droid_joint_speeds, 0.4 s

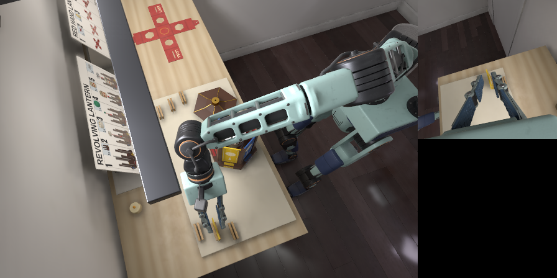R joints -25 57 -37 61 -114 -77 -106, 669 236 177, 2 54 -84, 100 -3 0, 25. Torso joints 406. Base. Camera 692 307 893, -12 -40 -91, -94 34 -3

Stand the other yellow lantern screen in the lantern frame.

[0.00, 0.01, 0.00, -0.01, 0.00, 0.00, 0.00, 0.82, 0.000, 0.000, 0.000, 0.000]
